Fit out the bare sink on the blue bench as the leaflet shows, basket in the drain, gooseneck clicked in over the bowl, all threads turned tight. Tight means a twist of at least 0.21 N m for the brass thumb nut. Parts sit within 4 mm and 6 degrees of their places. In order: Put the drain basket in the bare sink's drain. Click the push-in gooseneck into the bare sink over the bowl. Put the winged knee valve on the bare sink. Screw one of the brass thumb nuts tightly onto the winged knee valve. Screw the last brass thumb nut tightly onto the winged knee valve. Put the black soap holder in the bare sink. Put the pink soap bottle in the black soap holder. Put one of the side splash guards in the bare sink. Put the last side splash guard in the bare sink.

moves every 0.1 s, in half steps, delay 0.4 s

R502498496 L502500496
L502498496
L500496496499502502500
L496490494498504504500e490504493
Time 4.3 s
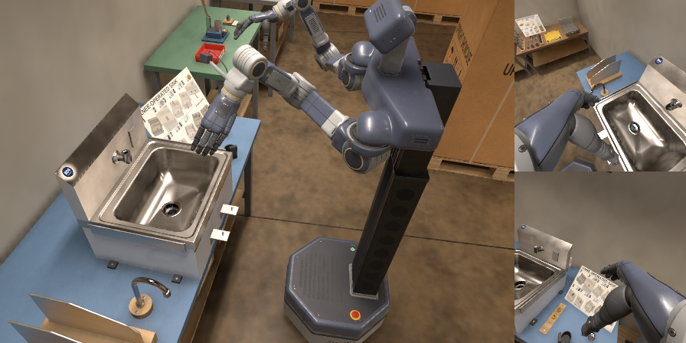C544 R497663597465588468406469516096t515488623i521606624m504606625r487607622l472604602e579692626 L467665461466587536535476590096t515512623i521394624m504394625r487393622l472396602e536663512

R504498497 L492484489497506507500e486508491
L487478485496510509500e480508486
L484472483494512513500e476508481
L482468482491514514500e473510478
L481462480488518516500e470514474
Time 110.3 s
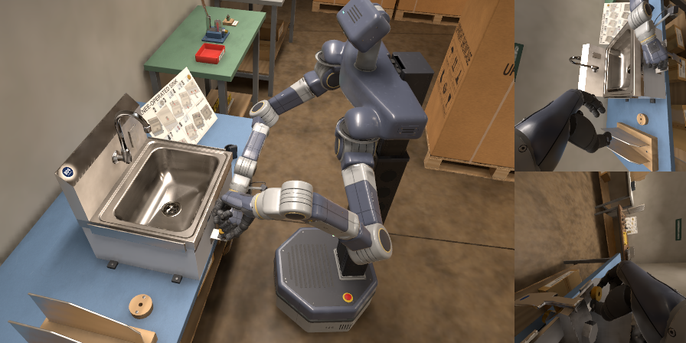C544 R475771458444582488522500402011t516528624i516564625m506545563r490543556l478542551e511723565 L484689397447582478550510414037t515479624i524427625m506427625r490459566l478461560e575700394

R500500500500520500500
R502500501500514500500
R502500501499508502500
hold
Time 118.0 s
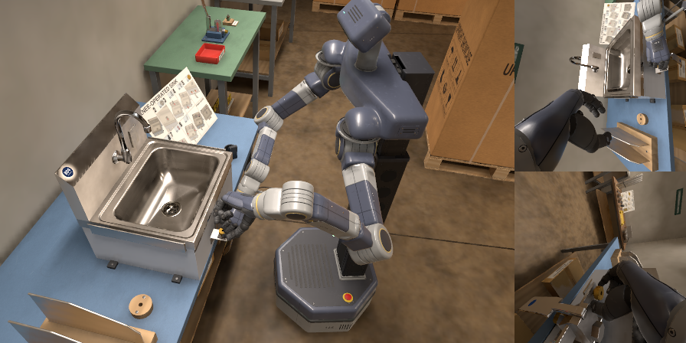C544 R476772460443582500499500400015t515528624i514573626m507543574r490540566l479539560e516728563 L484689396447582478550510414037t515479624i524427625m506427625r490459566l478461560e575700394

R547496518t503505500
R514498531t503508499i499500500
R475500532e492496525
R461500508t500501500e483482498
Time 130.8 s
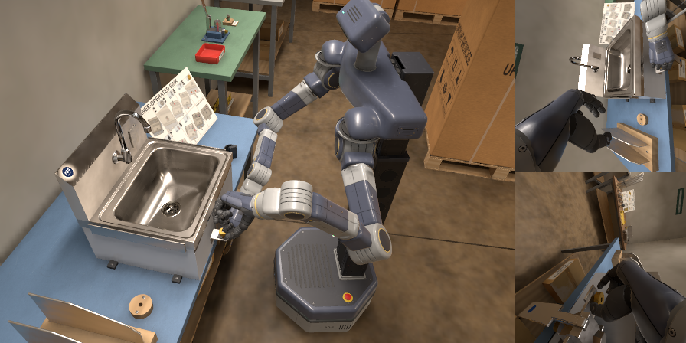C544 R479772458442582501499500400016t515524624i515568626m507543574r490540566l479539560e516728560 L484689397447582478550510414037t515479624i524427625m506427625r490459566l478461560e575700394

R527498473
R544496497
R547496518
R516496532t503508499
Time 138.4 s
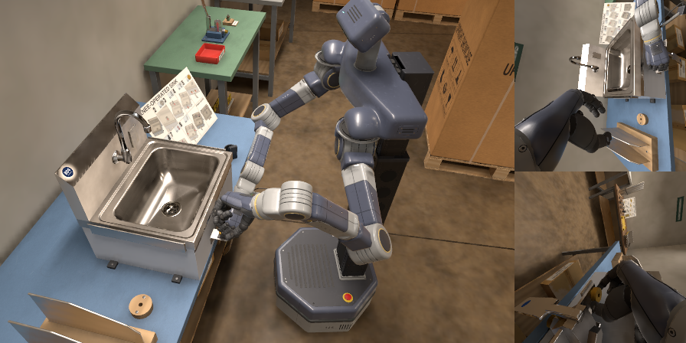C544 R475773457443582497505500400011t514526624i516562625m507543572r490540563l479539558e513725561 L484689396447582478550510414037t515479624i524427625m506427625r490459566l478461560e575700394

R504498500499536502500
R504498500499536502500t505529489i505472487m500500497r500501498l500501498
R505498498500536500500
R505498498500536500500
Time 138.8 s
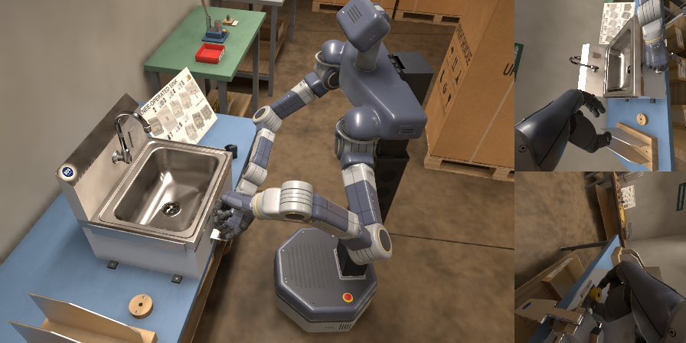C544 R475773457443582504494500400011t514526624i515561625m507543568r490540560l479540555e515726558 L484689396447582478550510414037t515479624i524427625m506427625r490459566l478461560e575700394

R505498498500534500500t506528490m500501498r500501498l500501498
R505498498500534500500e508482453
R505498498500536500500
R504498497500536500500t508529489r499502499
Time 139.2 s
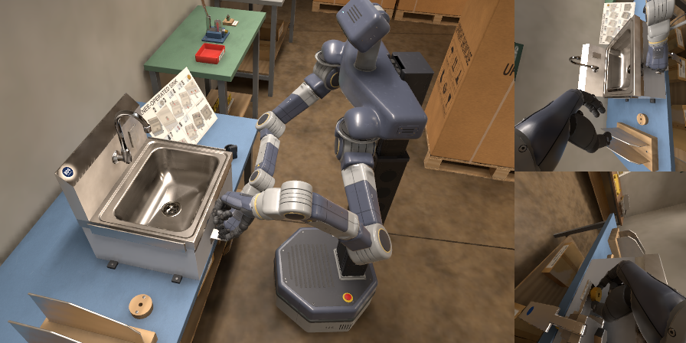C544 R474773457446582519467500406010t513527624i517561625m507544565r490541558l479540553e518727550 L484689397447582478550510414037t515479624i524427625m506427625r490459566l478461560e575700394

R505498498501536498500
R505498498501534498500
R505498498502528501500
R507498499502520501500
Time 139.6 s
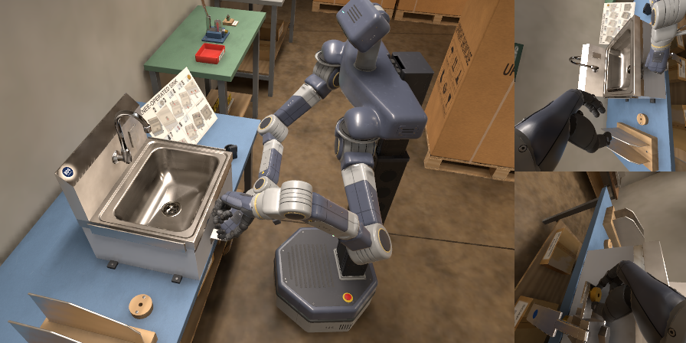C544 R474773457452582532444499417011t512526624i517561625m507544563r490542556l478541551e520724541 L484689397447582478550510414037t515479624i524427625m506427625r490459566l478461560e575700394

R507498499500512500500t510530489i503474488
hold
Rt511531489
hold
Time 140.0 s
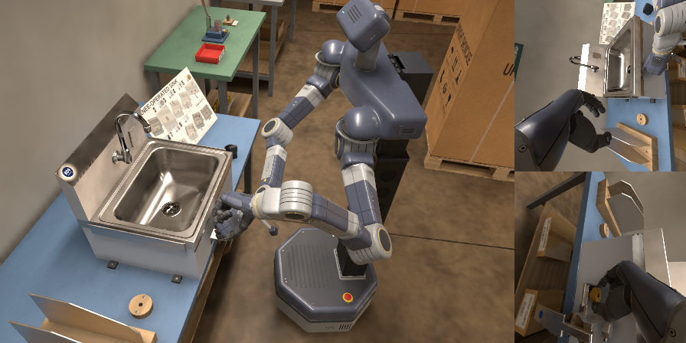C544 R474773457461582542426500433011t511526624i518560625m507545563r490543556l478541551e524720531 L484689397447582478550510414037t515479624i524427625m506427625r490459566l478461560e575700394

Rt509524493i503480492
Rt503508498i501493498
R507498499t499499500i500501500
Rt499498500i499502500
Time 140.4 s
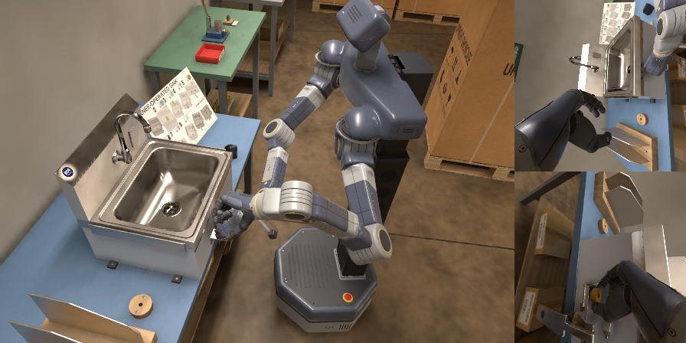C544 R474773457463582544423499436012t512526624i516561625m507545563r490543556l478541551e525719529 L484689397447582478550510414037t515479624i524427625m506427625r490459566l478461560e575700394

Rt500497500i500503500
Rt500496500i500503500
R502496501t502495500i500508500m500499505r500498504l500500503
R503486499t503498500i499507500m500498507l500499503
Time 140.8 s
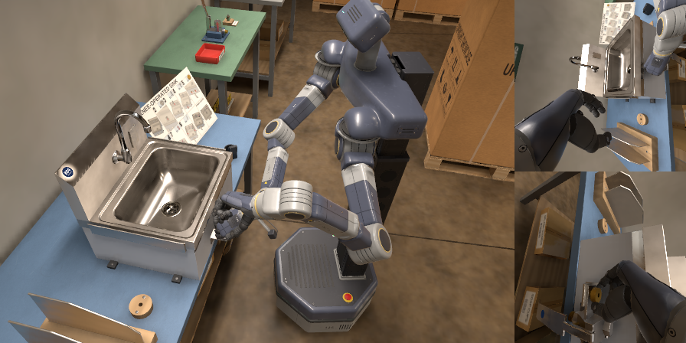C544 R474773457463582544423500437013t512525624i517562625m507544563r490543556l478541551e525719529 L484689397447582478550510414037t515479624i524427625m506427625r490459566l478461560e575700394

R506474496t503500500m499499509r500498507l501498506
R509464495i499502500m499500506r500500504l500499503
R510456494m500501504r500500503
R510458494r500500502l500500502
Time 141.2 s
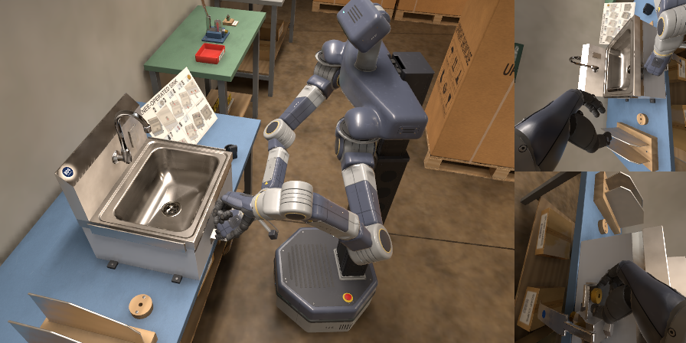C544 R474772457463582544423500437020t512521624i516567625m507544564r490543556l478541551e525719528 L484689396447582478550510414037t515479624i524427625m506427625r490459566l478461560e575700394

R510468494m500500502r500500502
R505480498r500500502
Rr500500502l501500502
hold
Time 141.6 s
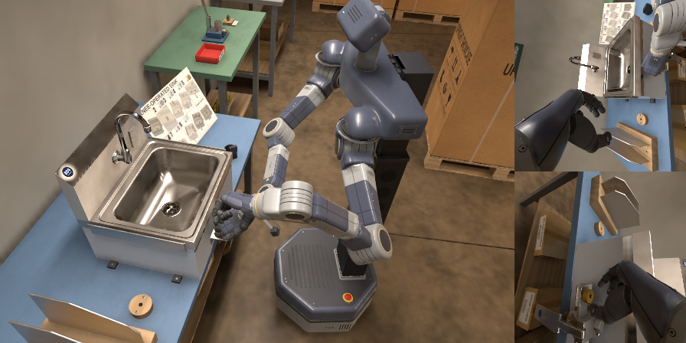C544 R476765455463582544423500437022t514520624i515572625m506543572r490541562l478540556e524717528 L484689397447582478550510414037t515479624i524427625m506427625r490459566l478461560e575700394

Rr500499501
Rr500499501
hold
R505496512498498499500t501498500i500503500
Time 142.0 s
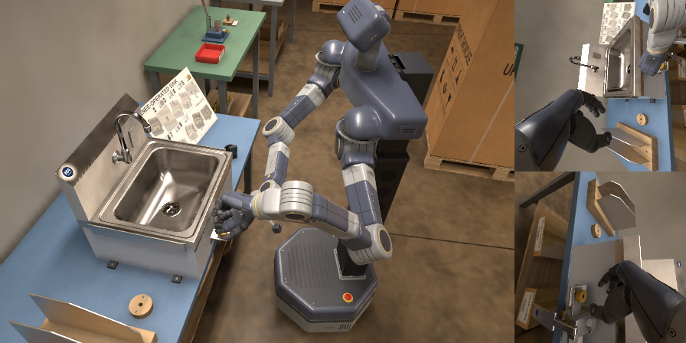C544 R477761454463582544423500437022t515521624i515572625m506543574r490541565l478539559e524716527 L484689397447582478550510414037t515479624i524427625m506427625r490459566l478461560e575700394

R512488530499494497500
R520478554499488497500t500498500
R528470576497484496500e469536587
R529464587496480494500e472534598
R528460594499478493500e483534599
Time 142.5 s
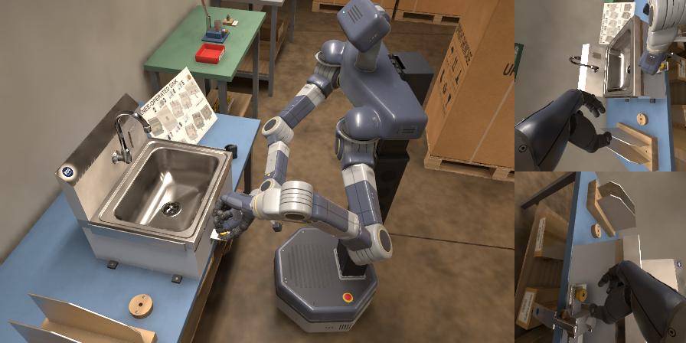C544 R477760456463582544423500436023t515520624i515573625m506543574r490540566l479540559e523716528 L484689396447582478550510414037t515479624i524427625m506427625r490459566l478461560e575700394

R523456598498480495500e493532597
R519454598498478495500e498526595
R512452599500478496500e506520594
R507452601500478496500e512516590
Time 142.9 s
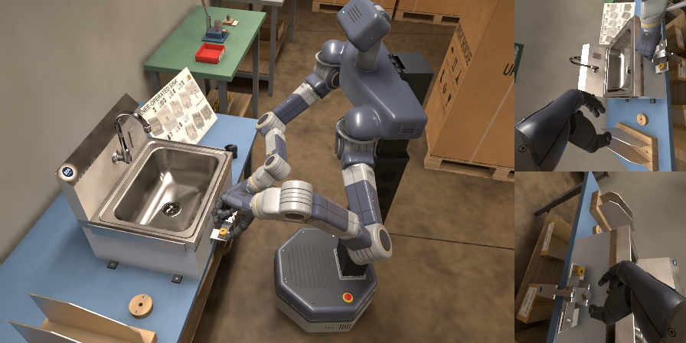C544 R483753472460584536433500426025t515519624i515575625m506543574r490540566l479540559e517724547 L484689397447582478550510414037t515479624i524427625m506427625r490459566l478461560e575700394

R502454601499476497500e518512591
R498458601499476497500e522508591
R490460602499476497500
R483464603499474497500
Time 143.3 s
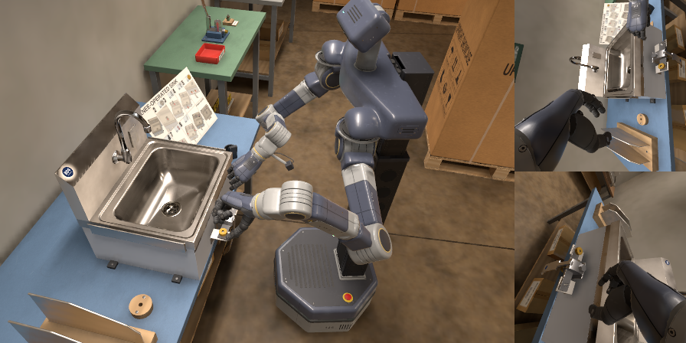C544 R486743493457586527447501415025t515519624i515575625m506543574r490540566l479540559e517731569 L484689397447582478550510414037t515479624i524427625m506427625r490459566l478461560e575700394

R474472603500472500500
R468482602500472500500
R460496601500472500500
R451512596499472502500
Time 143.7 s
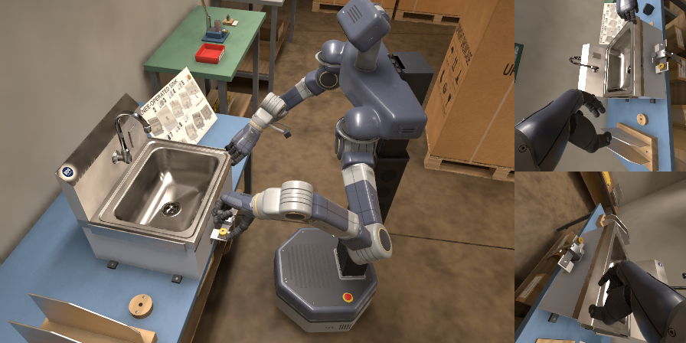C544 R485734515454587518464500407025t515519624i515575625m506543574r490540566l479540559e524734590 L484689397447582478550510414037t515479624i524427625m506427625r490459566l478461560e575700394

R446528587498472504500
R444546575498472504500
R443560563500474504500
R442570554502476505500
